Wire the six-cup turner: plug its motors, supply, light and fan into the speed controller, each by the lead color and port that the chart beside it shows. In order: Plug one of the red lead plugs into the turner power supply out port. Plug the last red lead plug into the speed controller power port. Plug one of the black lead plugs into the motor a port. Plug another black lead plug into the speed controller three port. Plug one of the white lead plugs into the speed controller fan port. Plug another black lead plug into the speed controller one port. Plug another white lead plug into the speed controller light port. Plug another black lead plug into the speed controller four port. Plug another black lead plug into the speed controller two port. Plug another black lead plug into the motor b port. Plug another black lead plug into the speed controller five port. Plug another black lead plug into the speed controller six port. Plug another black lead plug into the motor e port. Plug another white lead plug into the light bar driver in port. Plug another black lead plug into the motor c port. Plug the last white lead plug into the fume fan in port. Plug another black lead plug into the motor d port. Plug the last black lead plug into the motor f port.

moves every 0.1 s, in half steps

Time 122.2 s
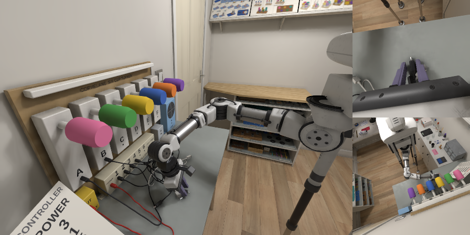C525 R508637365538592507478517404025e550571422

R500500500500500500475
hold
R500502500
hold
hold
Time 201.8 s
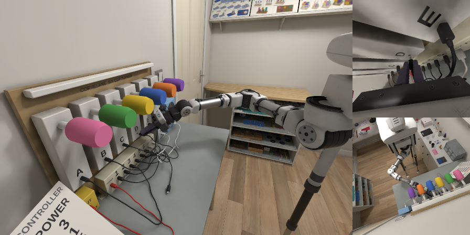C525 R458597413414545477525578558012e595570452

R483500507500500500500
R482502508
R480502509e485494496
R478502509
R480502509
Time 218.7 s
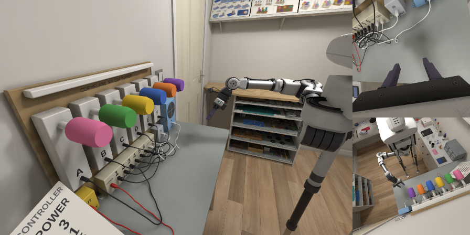C525 R546602457448585489530531590060e664557443

done
